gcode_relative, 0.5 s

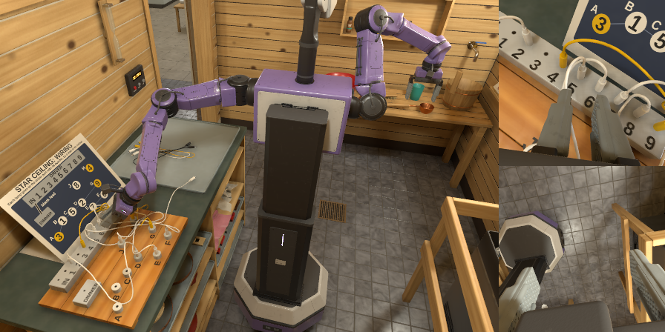R 348 -472 361, 0 0 -100, 0 -100 0, 94. L -444 591 138, -34 65 -69, 89 46 -1, 23. Base. Camera -1115 -86 1023, 76 19 -62, 24 -97 1

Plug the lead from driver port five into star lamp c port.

T2 G91 G1 X71.2 Y-24.8 Z59.5 A-7.1 B-10.9 C5.3 S22.6
